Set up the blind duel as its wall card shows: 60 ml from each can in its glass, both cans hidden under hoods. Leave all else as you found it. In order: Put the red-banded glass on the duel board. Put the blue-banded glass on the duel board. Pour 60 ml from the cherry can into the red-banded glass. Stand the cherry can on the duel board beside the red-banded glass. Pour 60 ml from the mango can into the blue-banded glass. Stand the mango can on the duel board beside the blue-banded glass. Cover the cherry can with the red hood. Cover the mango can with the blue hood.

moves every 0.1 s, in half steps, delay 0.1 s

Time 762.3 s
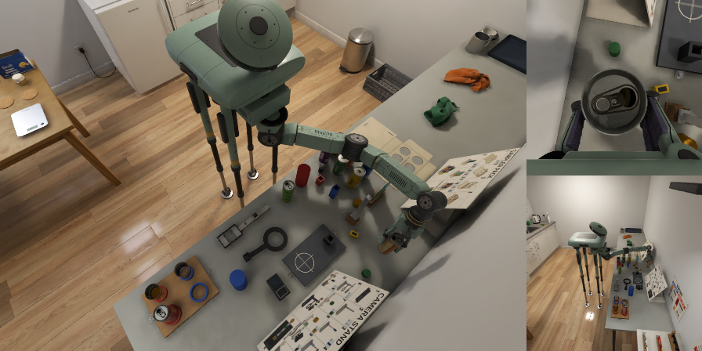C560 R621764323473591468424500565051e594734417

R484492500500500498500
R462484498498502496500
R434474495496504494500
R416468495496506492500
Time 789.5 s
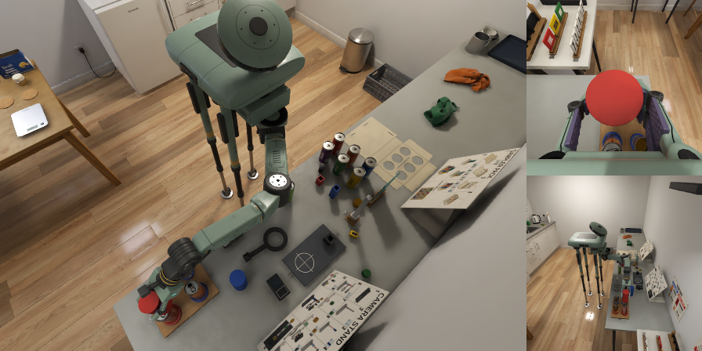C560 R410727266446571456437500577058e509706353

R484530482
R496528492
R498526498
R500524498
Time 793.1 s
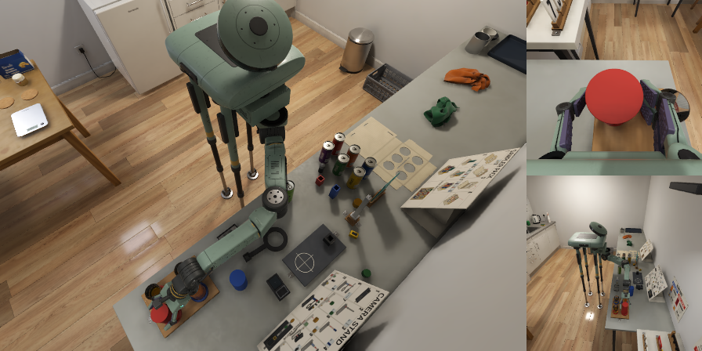C560 R407765262446571455436500577079e508725350

R508484504
R516464512
R526442520
R534434526500498500500
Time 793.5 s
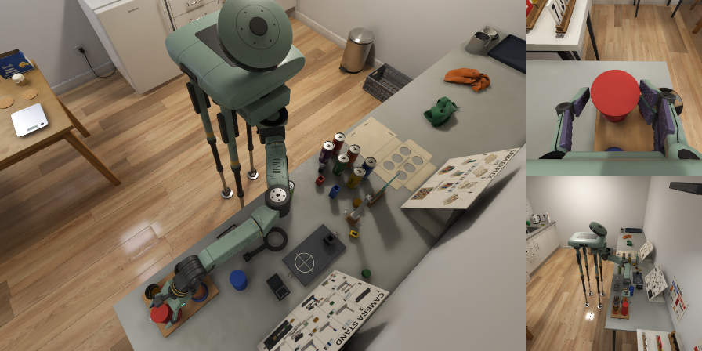C560 R409760264446571455436500577079e510722350

R554438532502490498500
R570450541504482496509
R584462549506474496500
R594472555508468494500
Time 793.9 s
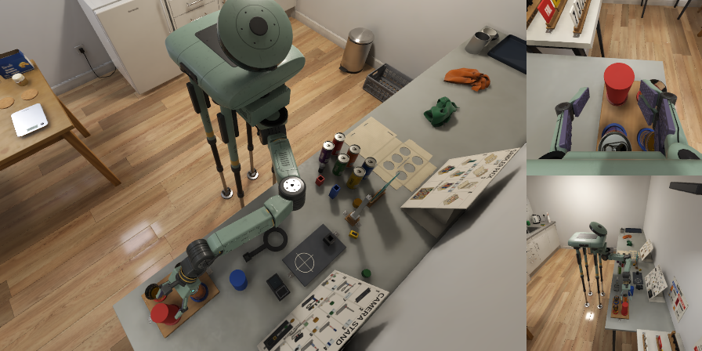C560 R423747273453572450427500569086e527709355

R599480557508466494500e578448539
R601486557508466494500e576474535
R602496555508468494500e572490533
R604508553508466494500e572508531
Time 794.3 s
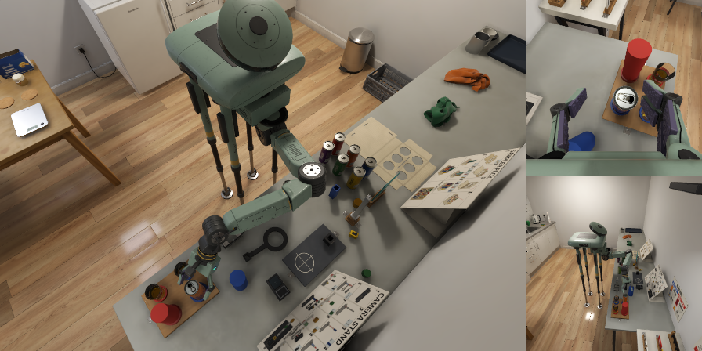C560 R444744285468576444413500550088e543702363

R602516551510466496500e568508533
R602524549510466496500e562498537
R594526543508470496500
R580524537508474498500
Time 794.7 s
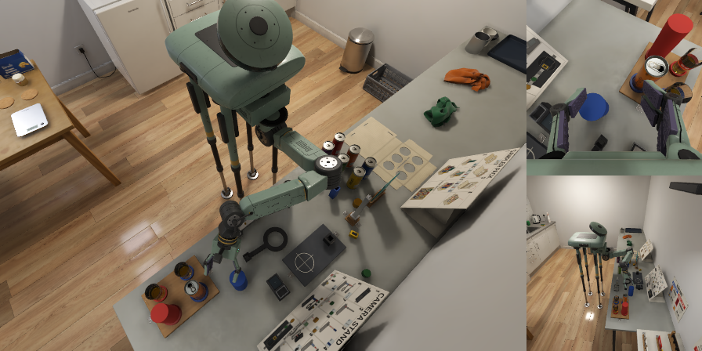C560 R462747294481580442405500531088e553703368

R562520527506480498500
R538512516504488498500
R518506508504494498500
R504502504502498500500
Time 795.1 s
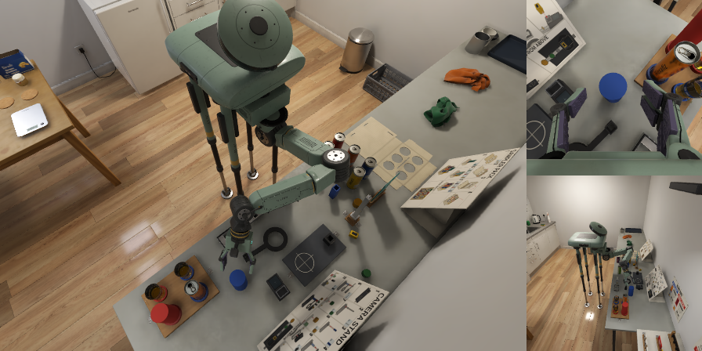C560 R473751299489581443402500519088e561701374

R500500500
hold
hold
hold
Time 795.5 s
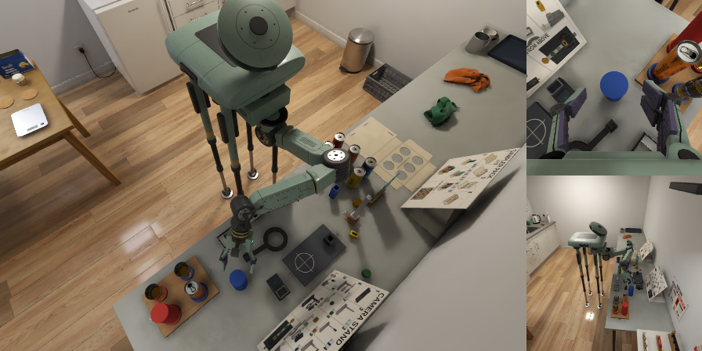C560 R474751299489582443402500518088e561701375

R498516494500500500488
R498534486
R496556478
R494566472
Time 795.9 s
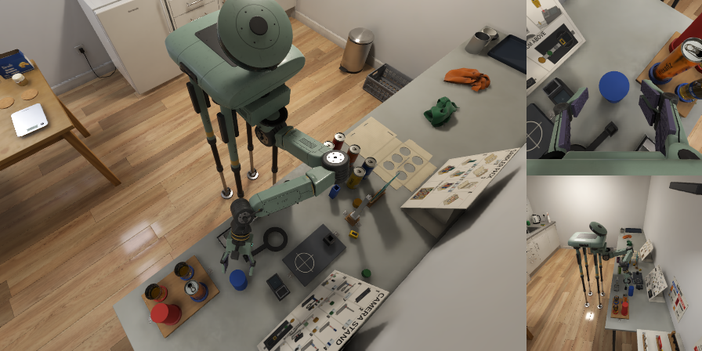C560 R473755297489582443402500518079e561703374

R494562474
R496554478
R498540484
R498534486
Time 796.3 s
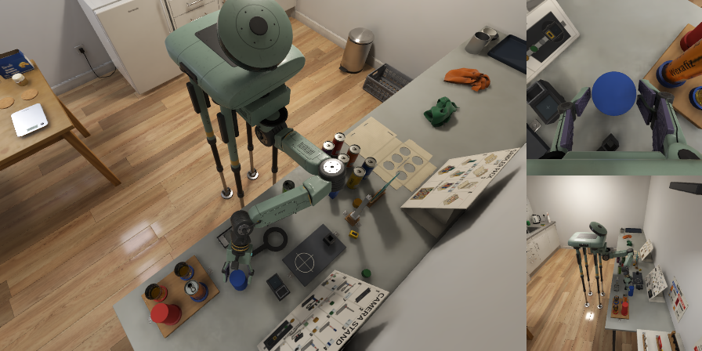C560 R472769292489582444402500518076e558711369

R498528488
R498524492
R498514496
R500504498
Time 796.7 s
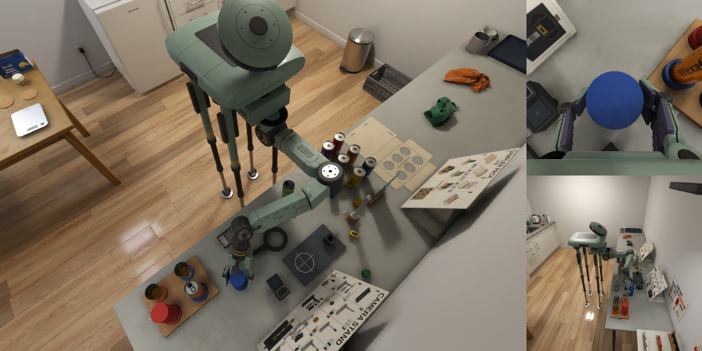C560 R472773290489582444402500518076e558713368

hold
hold
R500500500
hold
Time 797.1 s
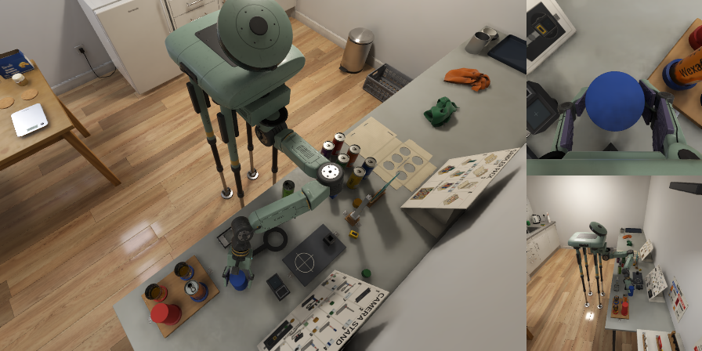C560 R472773290489582443402500518076e558714368

hold
R500500500500500500481
hold
hold
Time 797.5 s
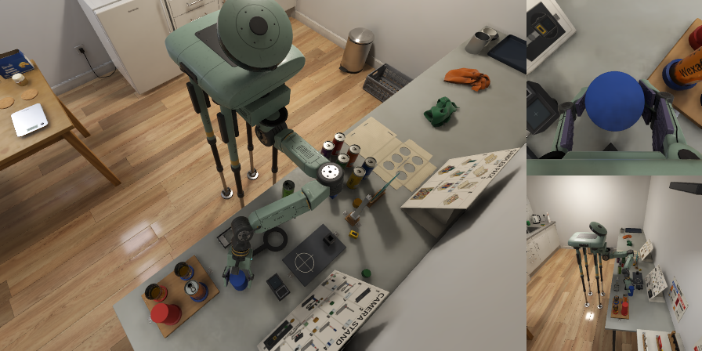C560 R472773290489582443402500518073e558714368

hold
hold
hold
hold
